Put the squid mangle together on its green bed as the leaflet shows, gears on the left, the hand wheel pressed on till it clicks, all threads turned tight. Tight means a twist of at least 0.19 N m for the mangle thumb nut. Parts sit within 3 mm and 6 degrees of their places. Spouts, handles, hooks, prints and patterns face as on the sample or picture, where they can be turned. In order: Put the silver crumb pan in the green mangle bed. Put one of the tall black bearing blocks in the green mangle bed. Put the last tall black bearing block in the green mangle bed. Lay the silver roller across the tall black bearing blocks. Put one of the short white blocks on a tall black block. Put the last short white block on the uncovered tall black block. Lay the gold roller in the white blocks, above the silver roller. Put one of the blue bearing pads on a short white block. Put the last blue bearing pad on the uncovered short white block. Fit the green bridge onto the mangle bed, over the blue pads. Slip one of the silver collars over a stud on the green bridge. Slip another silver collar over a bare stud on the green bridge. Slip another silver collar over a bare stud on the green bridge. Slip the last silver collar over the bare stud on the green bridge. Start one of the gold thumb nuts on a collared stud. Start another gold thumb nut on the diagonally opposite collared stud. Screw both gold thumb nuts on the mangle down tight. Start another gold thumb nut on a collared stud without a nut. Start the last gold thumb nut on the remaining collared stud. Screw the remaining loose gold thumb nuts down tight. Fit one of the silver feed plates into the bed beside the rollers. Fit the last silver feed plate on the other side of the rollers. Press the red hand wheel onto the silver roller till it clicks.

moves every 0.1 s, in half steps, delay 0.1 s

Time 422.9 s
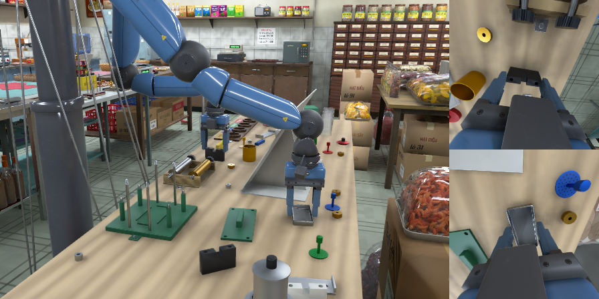C516 R551613483500600500599500488053e480517490 L493605603500600500406499535073e414537603

hold
R500498500500500500495
L500500500500500500495
R500500500500500500495
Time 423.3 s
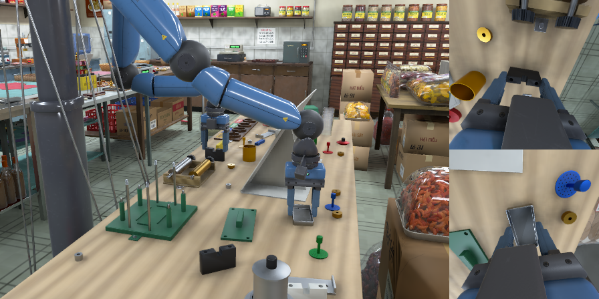C516 R551613483500600500599500488050e480517490 L493605603499600500406499535071e414537603

L500498500500500500504
R500498500500500500504
hold
R498500500
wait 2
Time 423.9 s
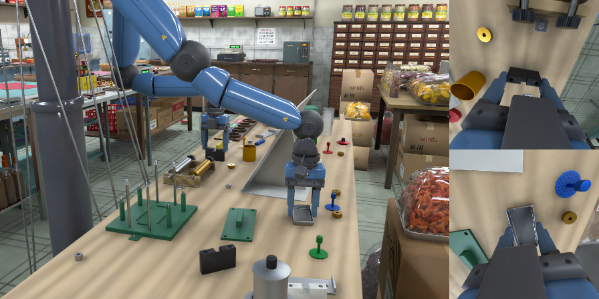C516 R551613483500600500599500488049e480517490 L493605603499600500406499535071e414537603

L498500500
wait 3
R500480500 L500480500
R500458500 L500456500
R500434500 L504432496
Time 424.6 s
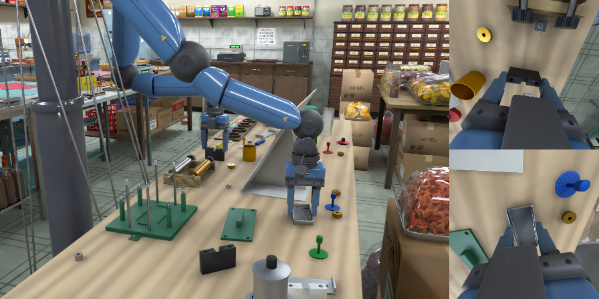C516 R551611483500600500599500488049e479518490 L493604603500600500406499535071e413537603

R498420500 L507418491
R498428500 L509428489
R498450500 L507450491
R500474500 L505474495
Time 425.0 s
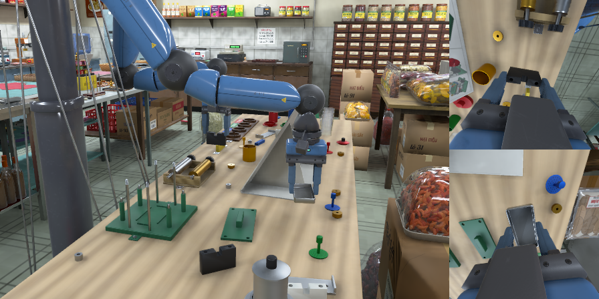C516 R551596483501600500599499488049e472523491 L494588602500600501406500535071e415537603

R500492500
hold
hold
hold
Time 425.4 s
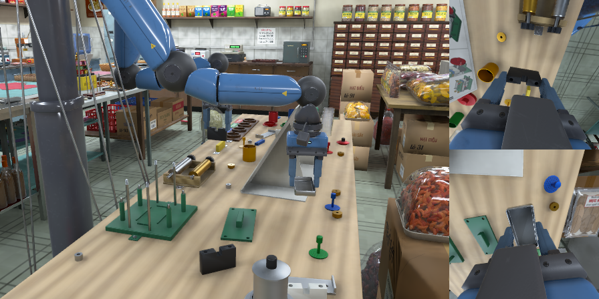C516 R551593483500600500599500488049e472523491 L495585601499600500406499535071e416537603

hold
hold
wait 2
B499499500
B496494500
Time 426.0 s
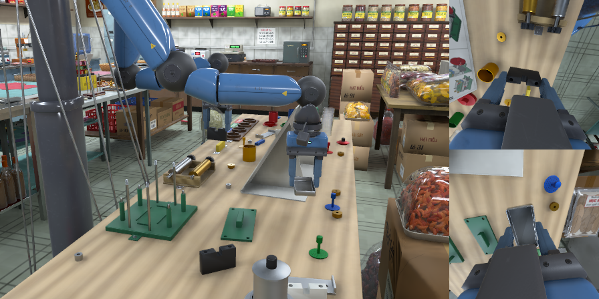C516 R551593483500600500599500488049e472523491 L495585601499600500406499535071e416537604

R498498500 L498498498 B493487500
B490480500
B487473500
B484468499
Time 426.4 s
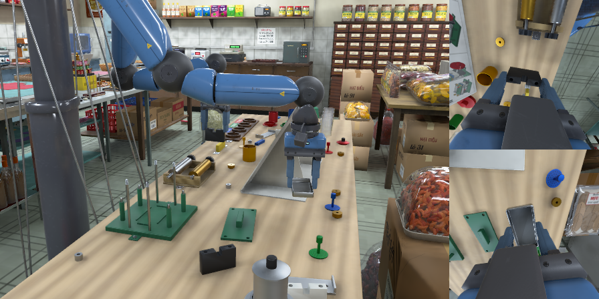C516 R549593480500600500599500488049e469523486 L493585598499600500406499535071e413537599

B481463499
B479460499
B478458500
B478457500
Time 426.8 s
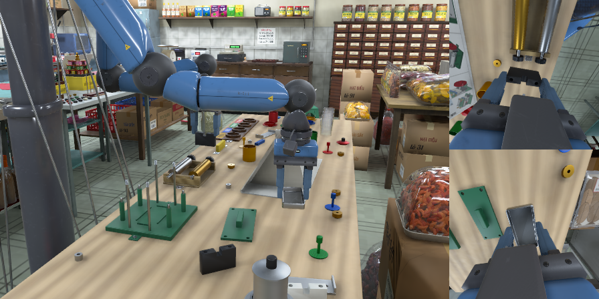C516 R541593465500600500599500487049e461523470 L485585583499600500406499535071e405537583

B478456500
B479457499
B479459499
B480461499
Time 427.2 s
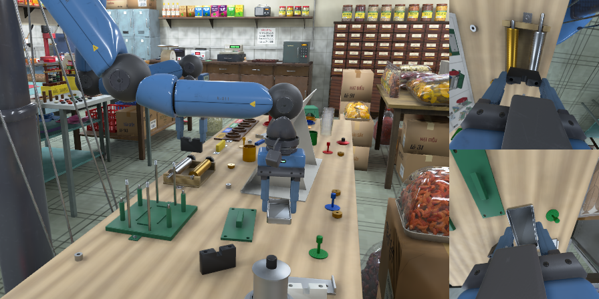C516 R530593446500600500599500487049e450523451 L474585564499600500406499535071e395537564

B482465500
B485470500
B488476500
B491481500
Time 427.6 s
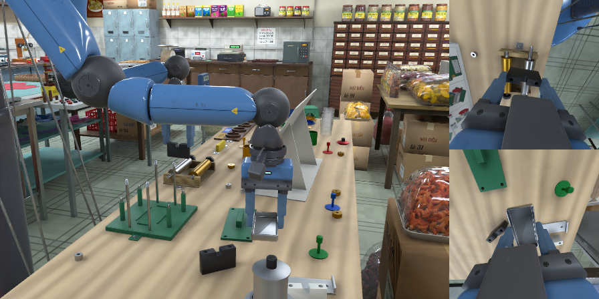C516 R520593427500600501599500487049e442523436 L465585545500600501406499535071e386537549

B494488500
hold
hold
hold
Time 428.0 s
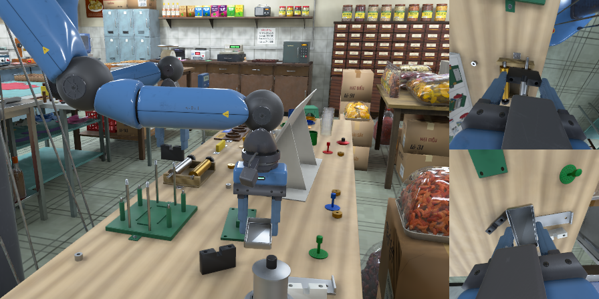C516 R517593422500600501599500487049e439523430 L462585540500600501406499535071e383537543

hold
hold
hold
R485494506
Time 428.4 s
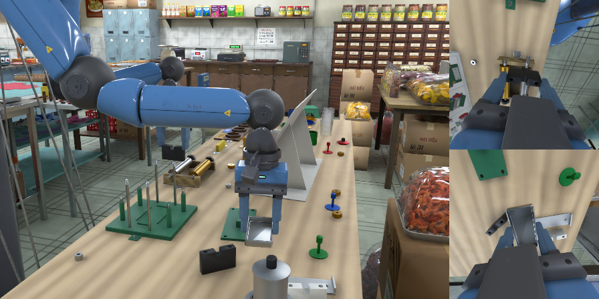C516 R518593423500600500599500487049e439523430 L462585541499600500406499535071e383537544

R466488520500502500500
R444480537500504500500
R427472549500504500500
R418470554500504500500
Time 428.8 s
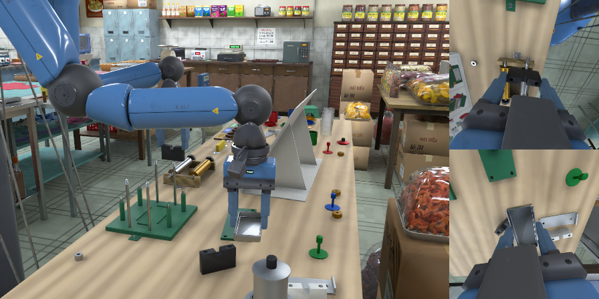C516 R511590426501600500599500486049e431528432 L462585540499600501406499535071e383537543

R416470555500504502500
R418470554500504502500
R418472554500506502500
R418472554
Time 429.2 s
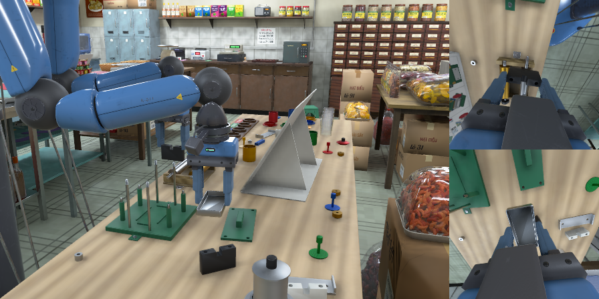C516 R493584439501600500598499483049e414535436 L462585541499600500406499535071e383537543

R418470554502504500500
R416472555502506500500
R416476555500506502500
R416484555500504502500
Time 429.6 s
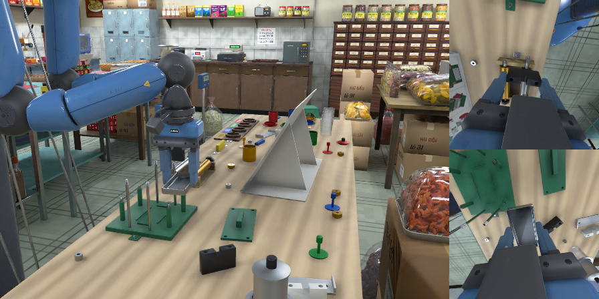C516 R475577450501600500598499478049e398537437 L462585540499600500406499535071e383537543

R414494557502504502500
R414500557502504502500
R416502557500504502500
R420502554500506500500
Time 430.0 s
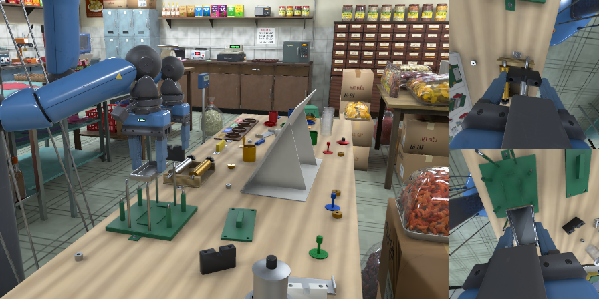C516 R459575461501600500597499476049e385538433 L462585540499600500406499535071e383537543

R425502549
R439502542502504502500
R454504532
R468504522
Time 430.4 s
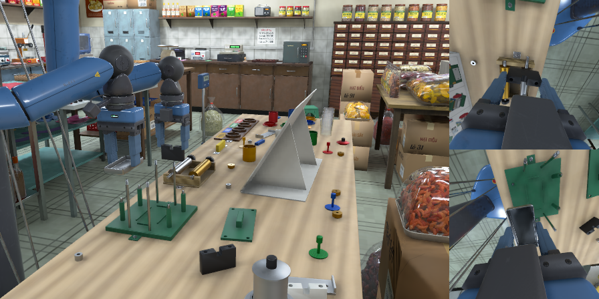C516 R442576472501600500596499473049e378537427 L462585540499600500406499535071e383537543

R482502514
R491500507
hold
hold
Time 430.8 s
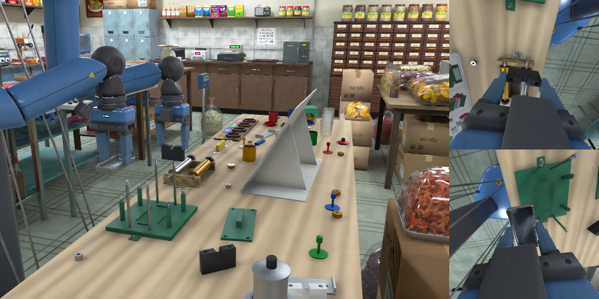C516 R436576476500600500596500472049e378536424 L462585540499600500406499535071e383537543

hold
hold
hold
R502500502
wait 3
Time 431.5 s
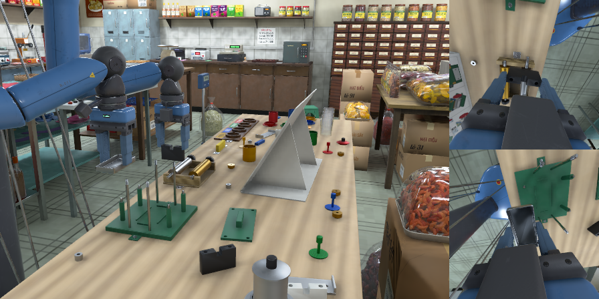C516 R436576476500600500596500472049e378536425 L462585540499600500406499535071e383537543

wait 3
R516500500
R537500504
R565502506502502500500
R584506508
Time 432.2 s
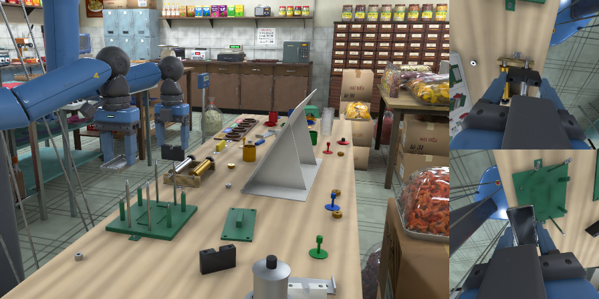C516 R439576476500600500596500472049e380537427 L462585540499600500406499535071e383537543

R577520507
R557540505498500498500
R529564503496500498500
R508578499494500501500
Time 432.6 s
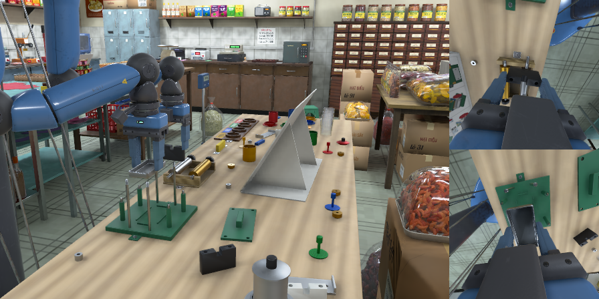C516 R455580478500600501596501471049e390538435 L462585541499600500406499535071e383537543

R498578496494500501500
R498572498496500500500
R498560498496500500500
R500544500
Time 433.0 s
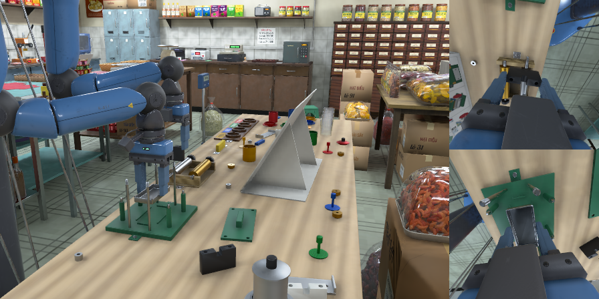C516 R457596478499600497596500471049e391538436 L462585540499600500406499535071e383537543

R500528500
R500518500500500500500
R498518500
R498518500
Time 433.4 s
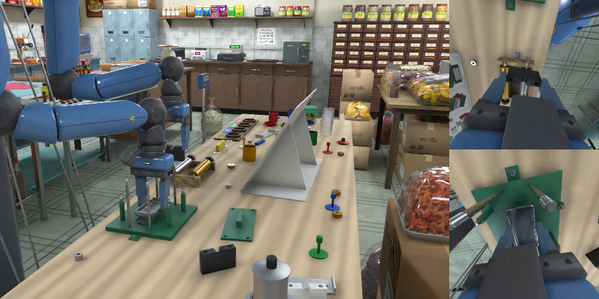C516 R457606478499600495596500471049e391538436 L462585540499600500406499535071e383537543

R500512502
R503506506504500500500
R502506504508500497500
R500508500512500497500
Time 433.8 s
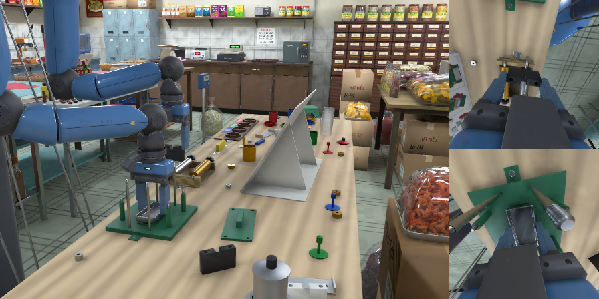C516 R457609478499600497596500471049e392538437 L462585540499600500406499535071e383537543

hold
R498502498
hold
hold
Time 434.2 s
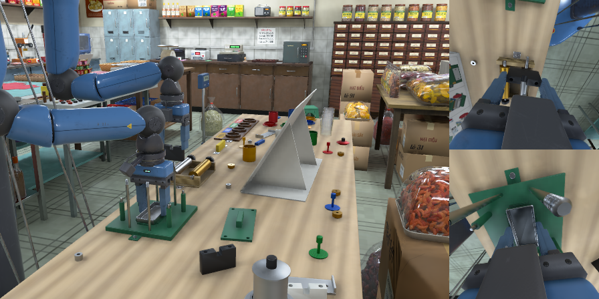C516 R457610478500600501596500471049e390538436 L462585540499600500406499535071e383537543

R498504500500500500512
R498502498
hold
hold
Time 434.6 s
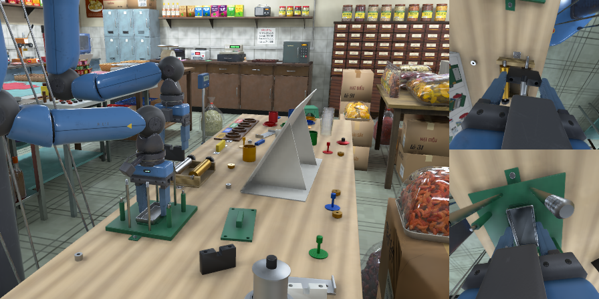C516 R457610478500600501596500471052e390538435 L462585541499600500406499535071e383537543

hold
hold
hold
hold
R500482500500500500527
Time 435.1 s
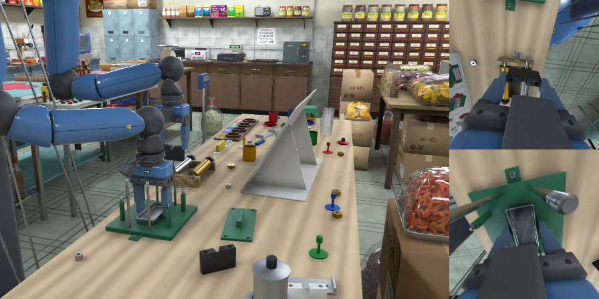C516 R457610478500600501596500471061e390538435 L462585540499600500406499535071e383537543

R500458500
R500432500
R500410500
R500400502
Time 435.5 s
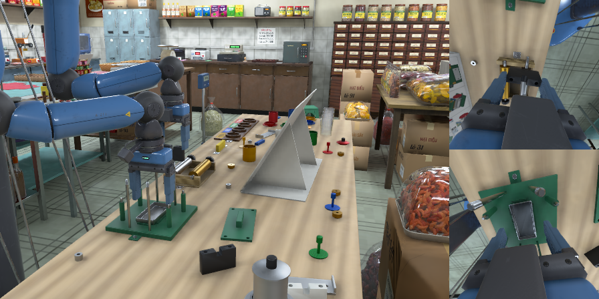C516 R457599478501600502596500471087e389538435 L462585540499600500406499535071e383537543

R504402498500498500500
R519420476500490500500
R536444449500482500500
R552470431498476500500
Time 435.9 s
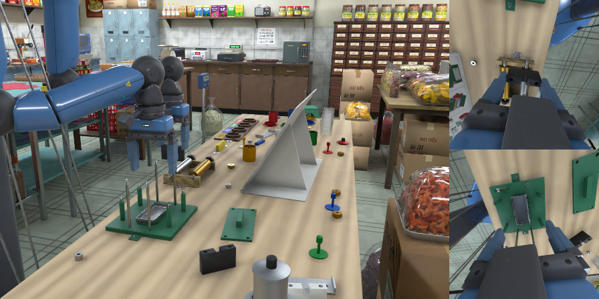C516 R460580475501600502597500476088e390538435 L462585541499600500406499535071e383537543

R561488420498474500500
R562498416498472500500
R562502416498470500500
R561512418498470498500
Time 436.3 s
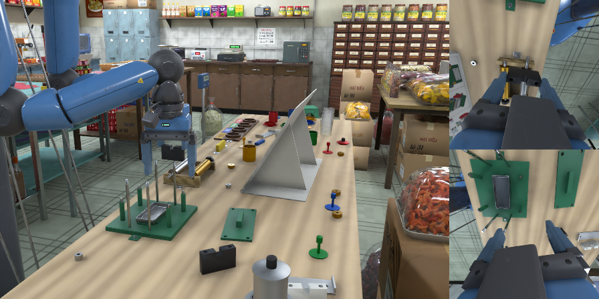C516 R472577457500600502600500496088e396538437 L462585540499600500406499535071e383537543

R561524420498470498500
R559534420498470498500
R557538423498472498500
R554536427498474500500
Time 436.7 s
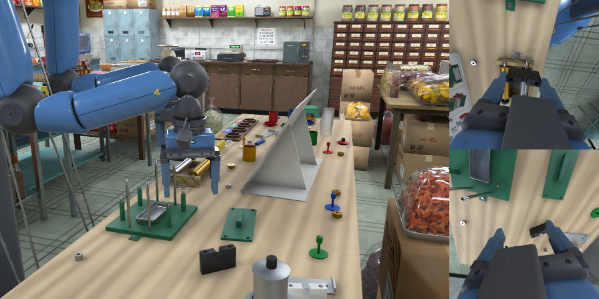C516 R485583440500600501598500519088e405536436 L462585541499600500406499535071e383537543

R550534433498476500500
R542528445498480498500
R533522458498484498500
R523514471498488498500
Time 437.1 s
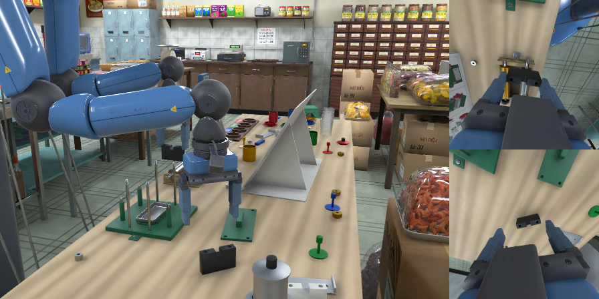C516 R495590427500600501594500535088e415534433 L462585540499600500406499535071e383537543

R512508482
R505502493500498500500
R502500500500498500500
hold
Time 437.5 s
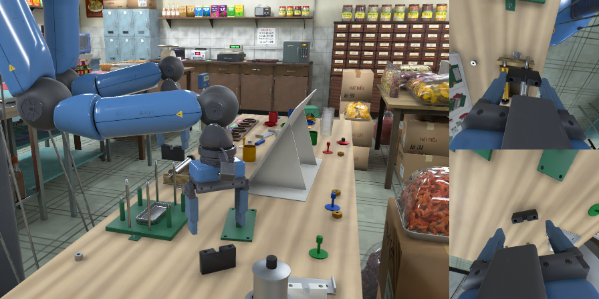C516 R498591424500600500592500539088e418533432 L462585540499600500406499535071e383537543

R498500500
R498502500
R500512500
R500526500
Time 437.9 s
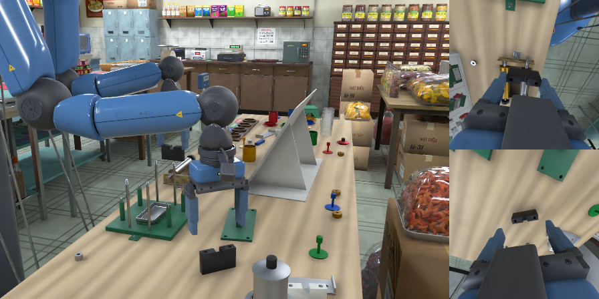C516 R497592424500600500592500539088e418533432 L462585540499600500406499535071e383537543

R500544502
R502558502
R502550502
R500532500
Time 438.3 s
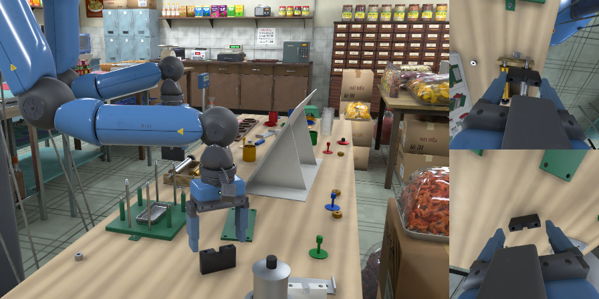C516 R498602424500600500592500539088e419533432 L462585540499600500406499535071e383537543

R500514500
hold
hold
hold
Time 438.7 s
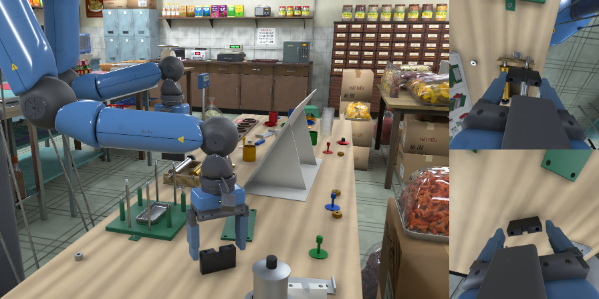C516 R498605424500600500592500539088e420533432 L462585540499600500406499535071e383537543

hold
R500500500500498500460
R500500500500498500460
R500500500500500500460
hold
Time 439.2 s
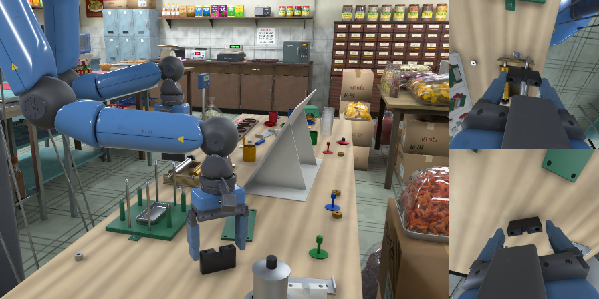C516 R498605424500600500592500540088e419533432 L462585540499600500406499535071e383537543

R500498500500500500460
R500498500500500500460
R500498500500500500490
R500500500500500500490
R500500500500500500490
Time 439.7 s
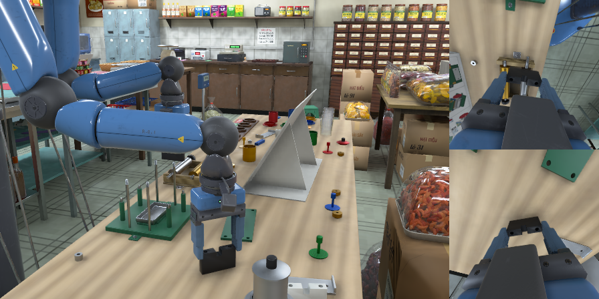C516 R498605424500600500592500540071e420533432 L462585540499600500406499535071e383537543

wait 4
R500482500 L498490480
R496464498 L495478458498498498500
R477452491 L490466433498498496500
R453448480 L487456411497498494500
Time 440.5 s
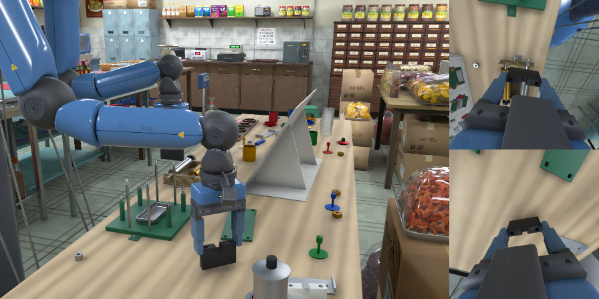C516 R498601424500600500592500540071e419533432 L462583536500600500406500535071e383537544

R432452470 L486450401495498495500
R419460466 L486450399493498495500
R415464464 L485456397495498495500
R419466466 L487462395496498497500
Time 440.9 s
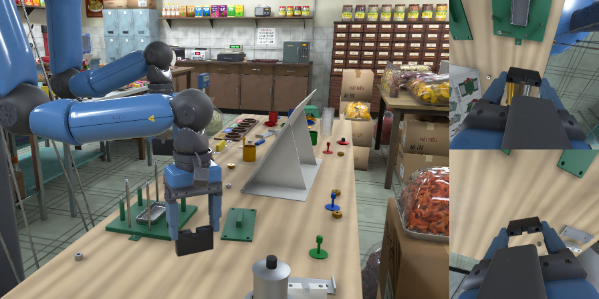C516 R484591418500600500592500540071e406536432 L459573516504600498406505533071e386537546

R436474473 L487476393
R457484481 L485492391496498502500
R481492490 L484500389497496504500
L485500389
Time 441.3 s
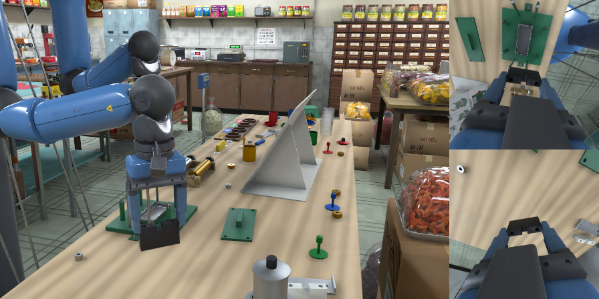C516 R470585412500600500592500540071e394538434 L456568493506600496405507532071e394538542

R500500500 L485502393500498504500
L484504399503498506500
L486506417503498506500
L490508437503498506500
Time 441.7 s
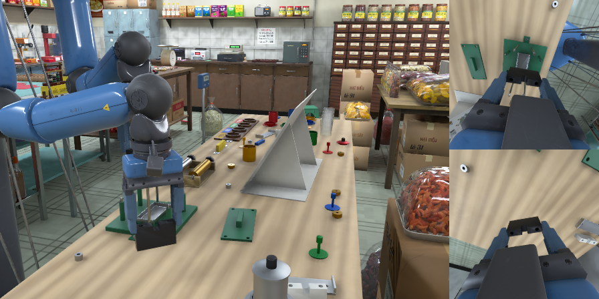C516 R470585412500600500592500540071e394538434 L452568470503600497405503530071e403536530

L493508459504498503500
L495506474
L499502488500500502500
L500500498
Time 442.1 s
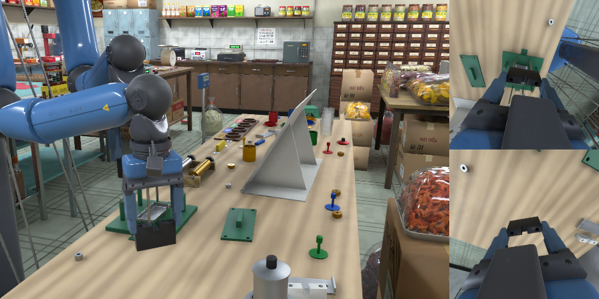C516 R470585412500600500592500540071e394538434 L450570459500600500404500529071e407534522

R500498500
hold
hold
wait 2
L502500500
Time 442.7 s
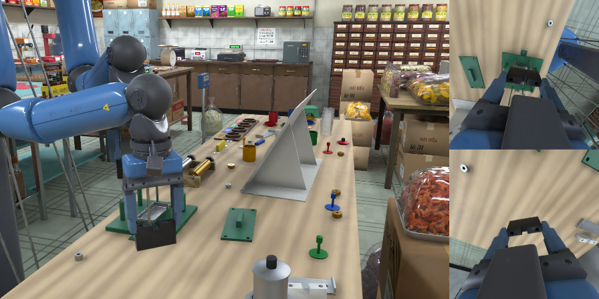C516 R470585412500600500592500540071e394538434 L450570459499600500404499529071e407534522

hold
hold
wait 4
L503504506
L505510511502500498500
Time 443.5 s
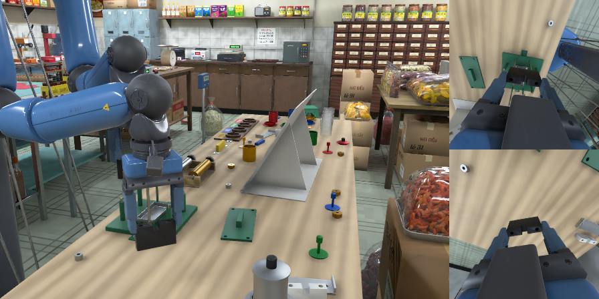C516 R470585412500600500592500540071e394538434 L451570459499600500404499529071e407534522

L505514509
L502518504
L500524504
L500530504
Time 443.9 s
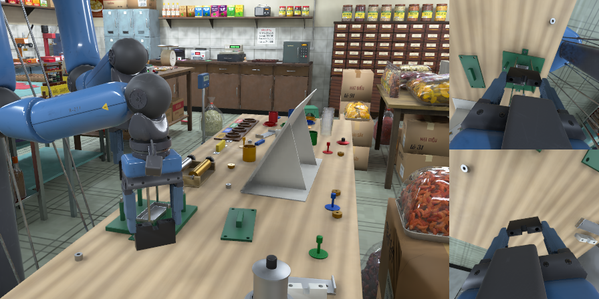C516 R469585412500600500592500540071e394538434 L451572460500600500404500529071e407534523

L500532504
hold
L501528508502500502504
hold
